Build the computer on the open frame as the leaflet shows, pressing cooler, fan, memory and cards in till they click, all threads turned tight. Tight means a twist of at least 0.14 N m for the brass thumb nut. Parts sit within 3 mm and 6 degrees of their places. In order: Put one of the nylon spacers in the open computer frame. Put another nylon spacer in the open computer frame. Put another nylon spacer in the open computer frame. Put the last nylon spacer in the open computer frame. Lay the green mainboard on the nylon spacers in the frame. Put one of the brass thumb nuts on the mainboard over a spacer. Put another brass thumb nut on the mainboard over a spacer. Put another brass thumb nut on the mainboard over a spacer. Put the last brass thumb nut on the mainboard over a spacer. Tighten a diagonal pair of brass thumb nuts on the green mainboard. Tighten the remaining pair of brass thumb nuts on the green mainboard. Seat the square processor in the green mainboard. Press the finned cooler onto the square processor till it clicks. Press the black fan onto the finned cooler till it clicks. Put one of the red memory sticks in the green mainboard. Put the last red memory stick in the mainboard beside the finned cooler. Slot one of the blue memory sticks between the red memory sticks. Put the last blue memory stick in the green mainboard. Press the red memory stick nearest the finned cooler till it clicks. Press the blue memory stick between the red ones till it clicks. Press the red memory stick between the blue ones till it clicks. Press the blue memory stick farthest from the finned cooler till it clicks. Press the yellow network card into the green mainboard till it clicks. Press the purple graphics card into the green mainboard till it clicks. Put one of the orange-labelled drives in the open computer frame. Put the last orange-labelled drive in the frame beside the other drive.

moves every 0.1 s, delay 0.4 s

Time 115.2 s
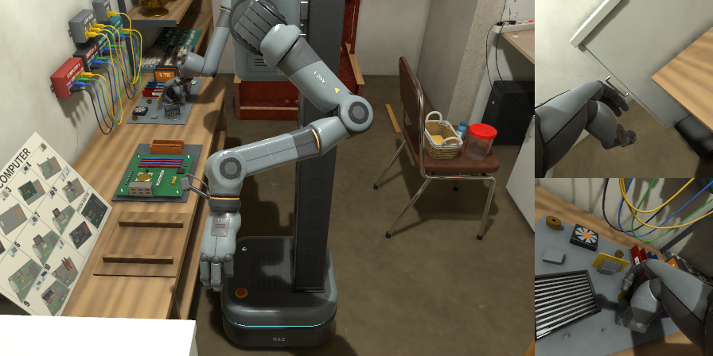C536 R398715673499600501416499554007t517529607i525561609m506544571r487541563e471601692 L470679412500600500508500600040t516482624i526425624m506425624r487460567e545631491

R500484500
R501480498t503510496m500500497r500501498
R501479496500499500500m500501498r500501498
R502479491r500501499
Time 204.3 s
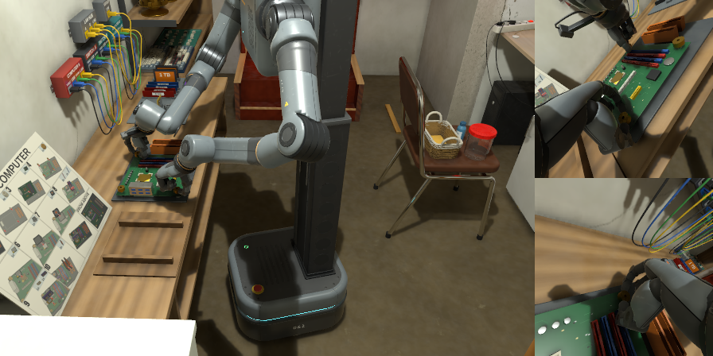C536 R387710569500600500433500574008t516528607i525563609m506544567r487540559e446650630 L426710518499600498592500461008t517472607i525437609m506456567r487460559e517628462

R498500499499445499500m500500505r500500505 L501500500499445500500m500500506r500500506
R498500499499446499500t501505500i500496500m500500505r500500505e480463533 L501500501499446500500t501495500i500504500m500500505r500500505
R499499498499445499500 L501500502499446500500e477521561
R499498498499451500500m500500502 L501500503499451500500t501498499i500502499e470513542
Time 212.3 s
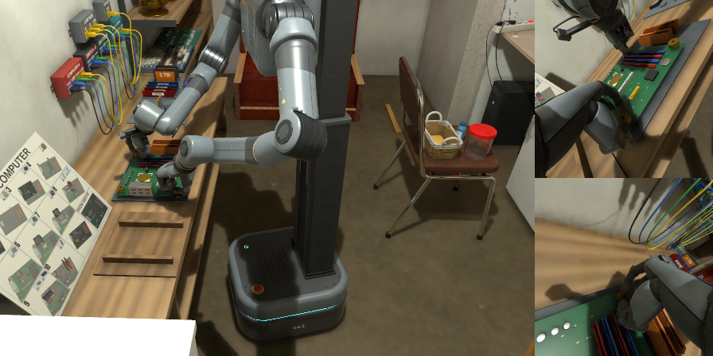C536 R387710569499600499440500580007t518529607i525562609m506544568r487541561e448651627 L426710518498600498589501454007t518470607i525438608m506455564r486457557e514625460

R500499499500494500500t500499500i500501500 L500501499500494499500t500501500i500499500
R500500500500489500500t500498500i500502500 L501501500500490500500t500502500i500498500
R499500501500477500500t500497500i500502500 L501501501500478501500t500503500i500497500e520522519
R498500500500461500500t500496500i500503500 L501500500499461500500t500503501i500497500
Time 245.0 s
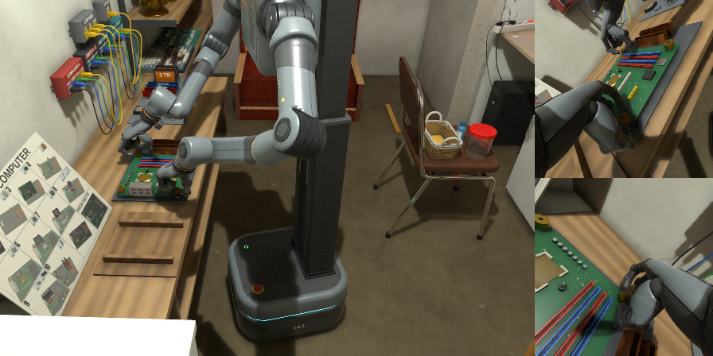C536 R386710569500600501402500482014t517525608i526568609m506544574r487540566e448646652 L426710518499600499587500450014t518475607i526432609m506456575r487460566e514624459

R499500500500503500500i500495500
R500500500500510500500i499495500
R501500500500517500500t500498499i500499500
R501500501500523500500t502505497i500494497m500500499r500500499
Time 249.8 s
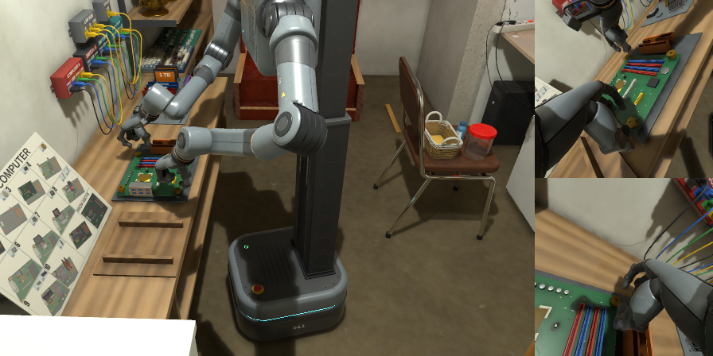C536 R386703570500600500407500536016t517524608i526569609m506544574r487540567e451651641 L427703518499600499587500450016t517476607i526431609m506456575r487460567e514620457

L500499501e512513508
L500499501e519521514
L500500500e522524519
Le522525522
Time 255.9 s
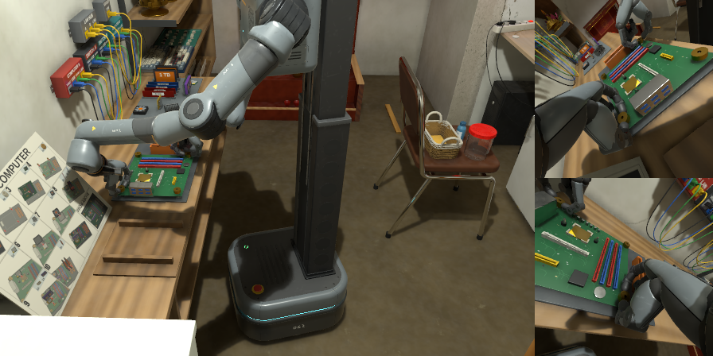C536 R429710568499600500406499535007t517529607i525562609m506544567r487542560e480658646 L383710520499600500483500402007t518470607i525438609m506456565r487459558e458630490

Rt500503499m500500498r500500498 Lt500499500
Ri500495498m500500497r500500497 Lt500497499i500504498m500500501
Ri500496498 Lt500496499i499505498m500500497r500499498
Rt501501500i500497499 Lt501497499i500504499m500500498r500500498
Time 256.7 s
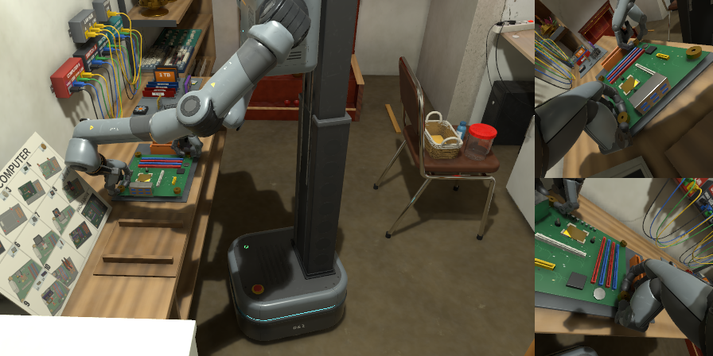C536 R429710568498600500407498537007t517529607i525562609m506544566r487542558e481658645 L383710520499600500480500402007t517471607i525439609m506456569r487459562e457629491

R499500500500469500500t500497500i500503500e480488533 L500500499499469500500t500504500i500498499
R499500499500454500500t500502501i500499500m500500508r500499507 L501501498499454500500t500497500i500500501m500500505r500500504
R499499499500448500500t500506499i499494498m500500507r500499506e462472547 L501501498500449501500t500494499i499506498m500500504r500500503
R499499499500449500500t500501500i500498500m500500506r500499506 L501500499501449501500t502485495i499514493m500500501r500500501
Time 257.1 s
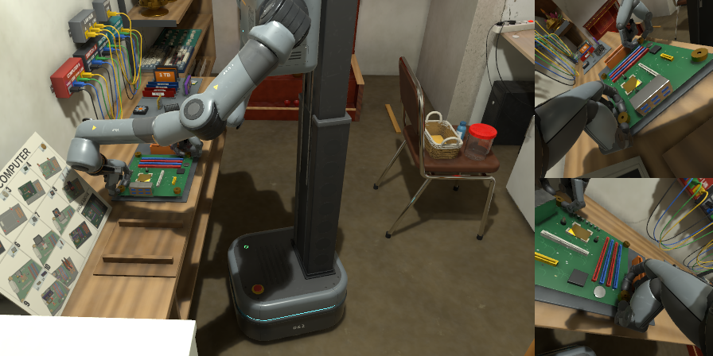C536 R429710568500600500404500529009t518528607i525563609m506544567r487542559e480658646 L383710520499600499489499401009t517472607i525436609m506456570r487460563e459630489

R499499498499456500500t500503498i500497498m500500501r500500502e462469530 L501500500501456501500t503479490i498521487m500500497r500500497e539520499
R499499499500467500500t501511496i499490495m500500498r500500498 L501499499501467501500t503483492i499518489
R500499500500487500500t502517493i499485492m500500497 L500499499500487501500t502486494i499515492m500500497r500500497
R500499500499508499500t502513495i499488494m500500497r500500497 L499500500500508501500t502488495i499514492m500500497r500500497
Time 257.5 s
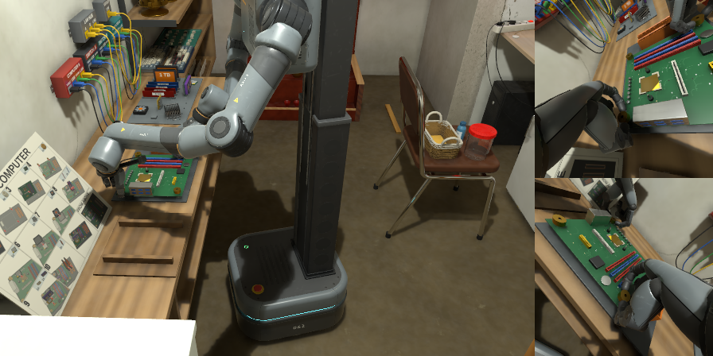C536 R428710568499600501407499464007t517529608i525562609m506544574r487541565e469650663 L384710519500600498552498415007t517470607i525437609m506456574r487460566e474636479

R501500500499529499500t502511496i499489495m500500497r500500497 L499500501499529500500t501490496i499512493m500500497
R501500501500544500500t502506498i499493497m500500497r500500497e537530472 L499501501499544500500t501493497i499510495m500500497r500500497
R501500501500552500500t502501499i500498499m500500497r500500497 L499500502500552500500t501497499i500507497m500500497
R501500501500553500500i500498499e538529453 L499499502501553500500t501498499i500505498
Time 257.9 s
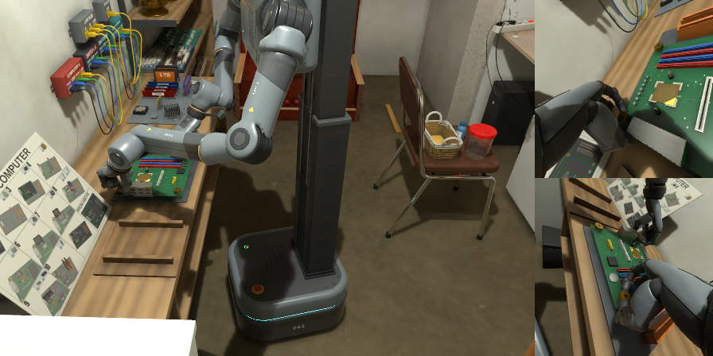C536 R428710568498600500425499434006t516531607i525561608m506544572r487541564e457640671 L384710519499600499578500437005t517468607i525437609m506456570r487460562e486642480

R502500501500547500500t501501500i500499500m500500501r500501500 L500499502501547499500t500499499i500502499m500500501
R502500500501536500500t499501500i500501500r500500502 L500499502500536499500t500499500i500499500r500500501
R501500500501516500500t499500500 L500498501500516500500t499500500i500498500
R500500500501495500500t500499500i500502500 L500499500500495500500t499501500i500498500
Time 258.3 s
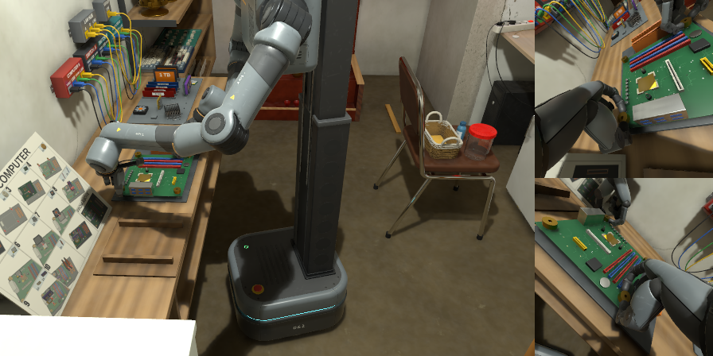C536 R428710568499600500400499493007t516530608i525561609m506544568r487541560e471651661 L383710520498600498526499403006t517469607i525438609m506456566r487460559e472634479

R499500500500472501500t500497500i500502500e481490530 L501500499500473499500t500502500i500498500r500500501
R499499500500456500500t500501500i500499500 L501501499500457500500t501501501i500502500m500500507r500500507
R499500501500449500500e463473548 L501501499500450500500t501496500i500504499
R499500499500449500500m500500501 L501500499500449500500t501490497i499509496m500500503r500500503e545517484
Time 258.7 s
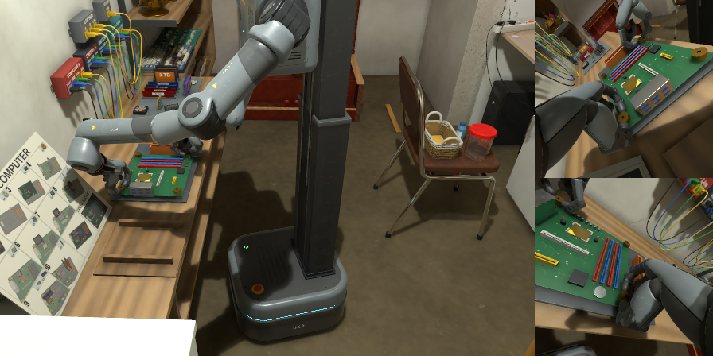C536 R429710568500600500405500531008t516529608i525563609m506544570r487541562e481658646 L383709520498600499488499401007t517470607i526436609m506456568r487460559e458629488

R499499498499455500500t502502499i500499499m500500505r500500505 L500500499500455501500t502485493i499514492m500500497r500500497
R501499497499463499500t502505498i500496498m500500503r500500503 L500500499501463502500t502486494i499513493r500500497
R500499499t502508496i499492496m500500498r500501499 L500499499t503488495i499511494m500500497r500500497
R500499500500502500500t501507497i499494497m500500497r500500497 L499499499500501500500t503489496i499510495m500500497r500500497
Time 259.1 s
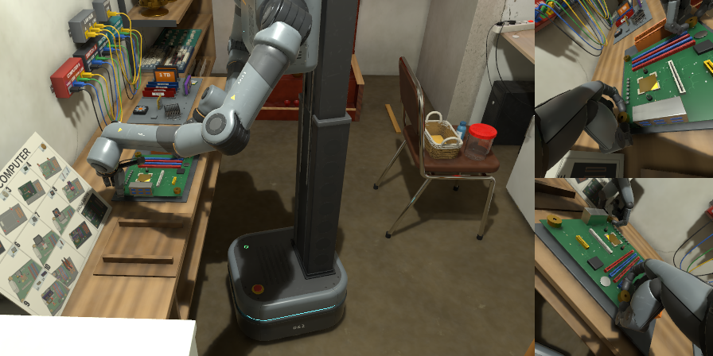C536 R428710568498600501405499469008t516529608i525563609m506544570r487541562e470651661 L384710519500600498548498412007t517470607i525436609m506456574r487460566e473634479

R500499500500522500500t501503499i500497499m500500497r500500497e518516489 L499500500499522500500t503491496i499509495m500500497
R501500500500538500500t501502499i500498499m500500497r500500497 L499500500499539500500t502494497i499506497m500500497r500500497
R501500501500548500500t501501500i500499500m500500497e538531466 L499500501500548499500t502497498i500504498m500500497r500499497
R501500501500553500500 L499499502501552499500t502498499i500503499m500500497
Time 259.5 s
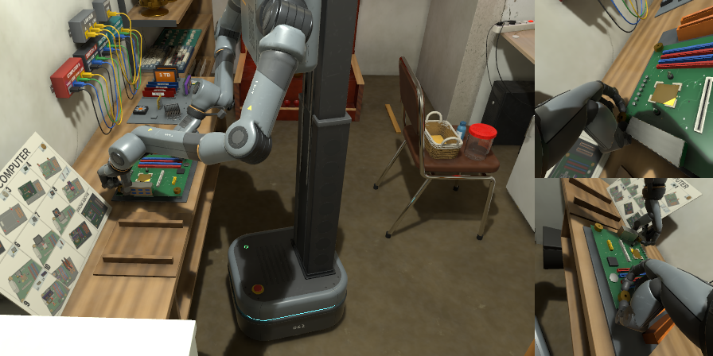C536 R428710568498600500426499433006t517530607i525561608m506544571r487541564e458641671 L384710519499600499579500439005t516468607i525437609m506456570r487460562e485641478

R501500501500550500500m500500501 L499498502501550500500t501498500i500502500m500500499r500500499
R502500500500541500500t500501500i500499500r500500501e525516457 L499498502501542500500t499499500i500501500m500500502r500501502
R501500500501525500500t500499500i500501500 L500498502501526499500t499500500i500500499
R501500500501503500500t500498500i500502500 L500499501501504499500t499501499i500499499
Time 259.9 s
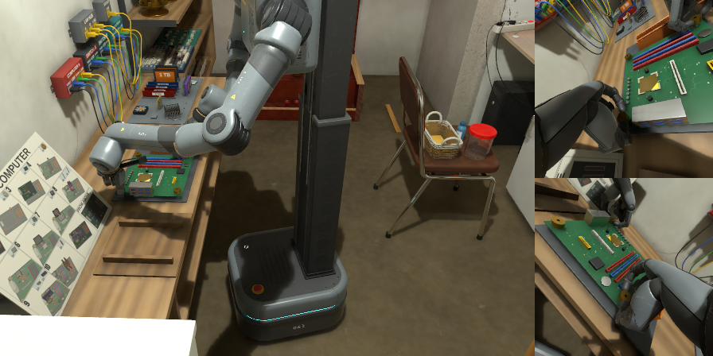C536 R428710568499600500401499485007t516529607i525562609m506544568r487541560e469650662 L384710519499600498534498406006t517469607i525437609m506456566r487459558e473633477

R500500501501481501500t500497500i500502500 L500499500500481500500t499502499i500498499
R499499501500462501500t500497500i500503500 L500500499499462500500t499502500i500497500
R499499500500451500500t501502500i500499500m500500506r500499506e465476548 L502501499500451500500t501496499i500504499m500500507r500500507
R499500499500449500500t502508498i500493498m500500505r500499504 L502501500501449500500t502488496i499512495m500500505r500500504e547519481
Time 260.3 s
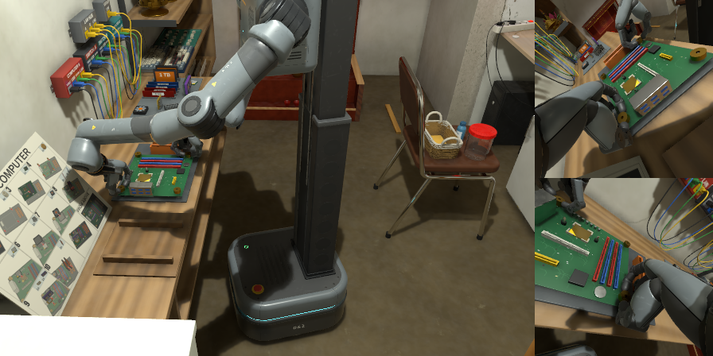C536 R429710568500600500405500532008t516529608i525563609m506544569r487541561e481658646 L383710520499600499486499401007t518470607i526436609m506456567r487460559e458628488

R498500499500452500500t501503500i500498500m500500505r500500504 L501500500501452500500t501499501i500502501m500500506r500500506e546526496
R498499500500460499500t501506497i499495497m500500501r500501500 L501500499500460501500t501495499i500505498m500500502r500499502
R498499500500473499500t501511495i499491495m500500497r500500497 L501500499500473501500t502486494i499513493m500500498r500499499
R499500500499493499500r500500497 L500500501500493501500t503481490i499517489r500500497
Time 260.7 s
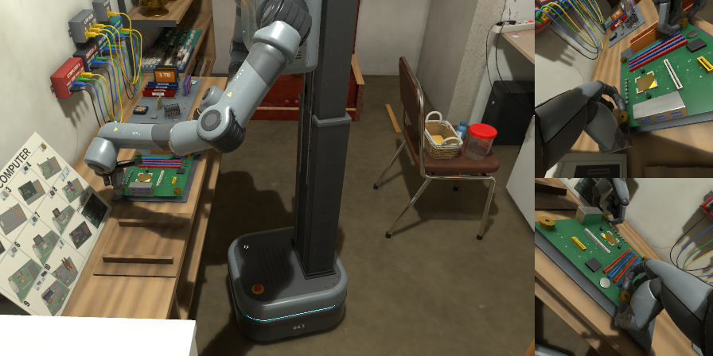C536 R428710568499600501403499476010t516528608i526564609m506544572r487540564e472652660 L384710519499600498542499409007t517470606i526436608m506457571r487460563e470632478

R500499500499515500500t501510497m500500497r500500497 L499501501500515500500t503484493i499516491m500500497r500500497
R500499501499534500500t501508497i499492496m500500497r500500497e530524481 L499501501500534499500t503487495i499513494m500500497r500500497
R500500501500546500500t501507498i499493497m500500497 L499501501499546499500t503490496i499511495m500500497r500500497
R500500501500553500500t501504498i499495498m500500497r500500497e540531457 L499500502500553500500m500500497r500500497
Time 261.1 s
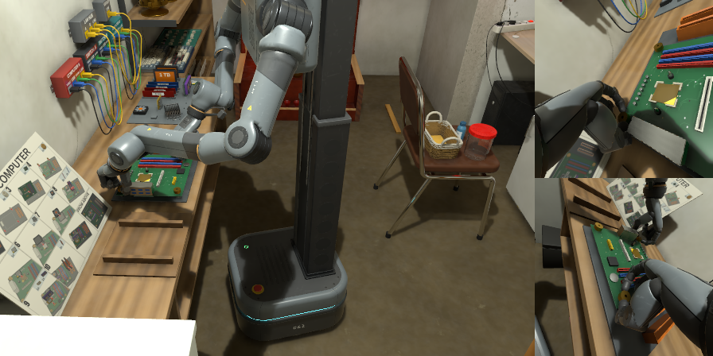C536 R428710568498600501427499432006t517530607i525562608m506544572r487541564e458641671 L384710519499600499580500440005t516469607i525436609m506456572r487459565e485641478

R501500501500553500500t501503499i500497499 L500500503501553500500t501493497i499508496r500500499
R501500501500544500500t500501500i500499500m500500501r500500501 L500500503501545500500t500498499i500502499m500500501r500500501
R501500501500530500500t500500499i500501500m500500502 L501499502500531500500t499500500i500499500m500500502r500500502
R501500500501508500500t500499500i500502500e502503491 L501499501500509499500t499501500i500498500
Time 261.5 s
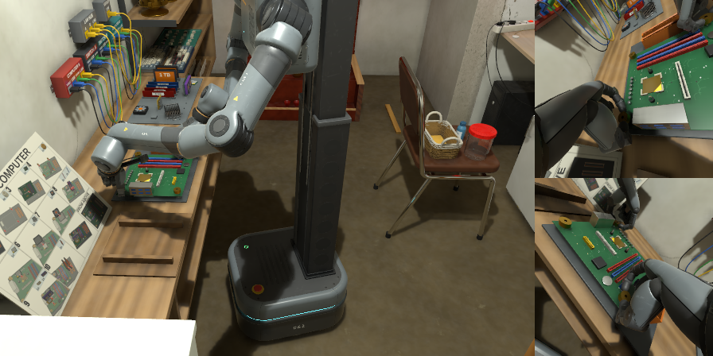C536 R428710568499600500402499478006t517530607i525562608m506544569r487540561e469649664 L383710519499600498540498408006t517469607i525436609m506456568r487459561e475634477

R500500500501487500500t500498500i500502500 L500499501500488499500t499502500i500497500
R499500500500466500500t500497501i500503500 L500500500499467500500t500503501i500497500
R499499499500453500500t501501500i500499500m500500505r500500506e468479548 L501501498499453500500t502500500i500503500m500500506r500500505
R500499499500450500500t502507498i500495498m500500504r500500504 L502501498500450500500t502494498i500505498m500500505r500500504
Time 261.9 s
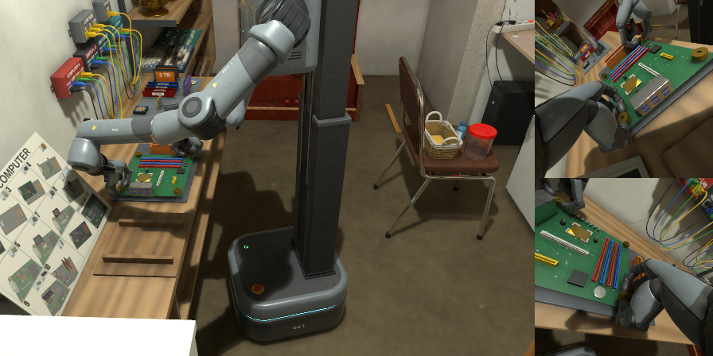C536 R429710568499600500406499534008t516529607i525562609m506544569r487540561e482658646 L383709520498600500485499401007t516470607i526436609m506457569r487460562e458628487

R499500499500451499500t502514495i499488495m500500501r500500501 L502501499501452501500t502486494i499512494m500500501r500500501e542516486
R499500500499458499500t503519491i499484491m500500497r500500497 L501500500501459501500t503480491i499517490m500500497r500500497
R499499500499465499500t502516493i499486492 L500499500501466501500t503483493i499515492
R499499500500484500500t502515494i499487494m500500497r500500497 L500499500500485501500t504484493m500500497r500500497
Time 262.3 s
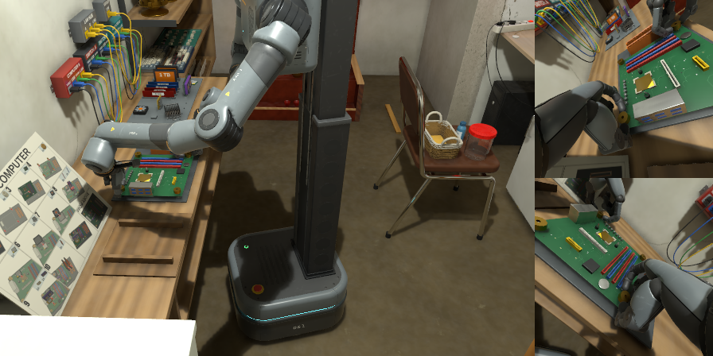C536 R428710568498600501402499482009t517528608i525564609m506544572r487540564e473653658 L383710519500600498537498407009t517472608i526435609m506457573r487460565e469632480

R499499500500505500500t502513494i499489494m500500497r500500497e502503498 L499500500500506501500t503485493i499514492m500500497r500500497
R499500501500526500500t502511495i499490495m500500497e521518487 L499501501499526500500t503488494i499513493m500500497
R499500501500541500500t502508496i499493496m500500497r500501497 L499501501499540499500t502490496i499510495m500500497r500500497
R500500502500549500500t502505498i500495498m500500497e539531464 L498500502500549499500t502492497i500509496m500500497
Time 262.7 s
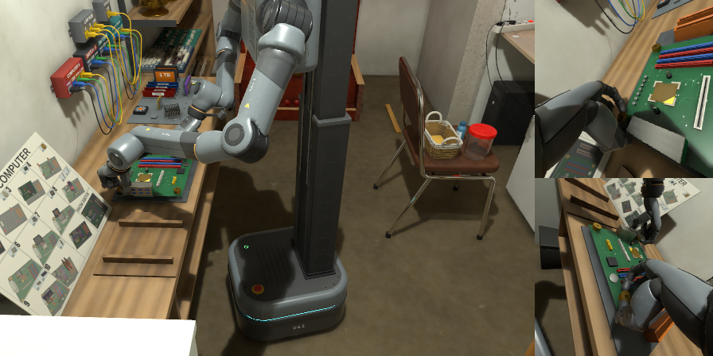C536 R428710568499600500426499433006t517530607i525562608m506544570r487540562e459642671 L384710519500600499580500440005t516468607i525436608m506457571r487460563e484638477

R500500502499552500500t502504498i500496498m500500497r500501498 L499500503500553500500t502494497i500507496m500500497r500499498
R501500502500547500500t501503499i500497499m500501498r500501499 L499499503501548500500t501495497i499506497r500499498
R501500501500539499500t500502499i500499499m500501500r500501500e523514459 L500499503501540500500t501495498i500505498m500499498
R501500501500524499500m500500502r500500502 L500498503500525500500t501496498r500499499
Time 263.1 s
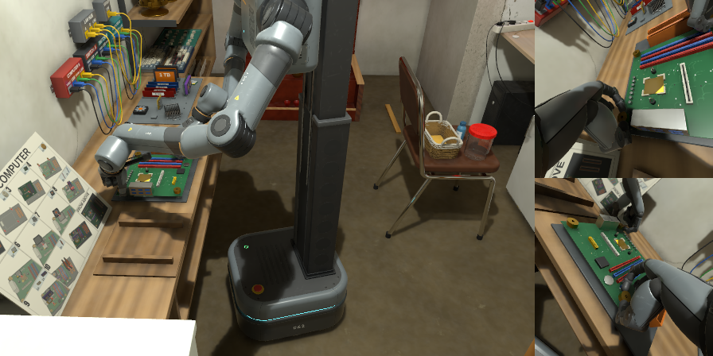C536 R428710568499600500404499471006t517530607i525562609m506544567r487541559e467648665 L384710519499600498547499412005t517468607i525436608m506457567r487460559e476633475

R501500501500510500500t500501499m500499503 L500498502499511499500i500504498m500499499r500498499
Rt500502499m500499503r500499503 Lt500496499
Li500503498
L501499501500500500500t500496499
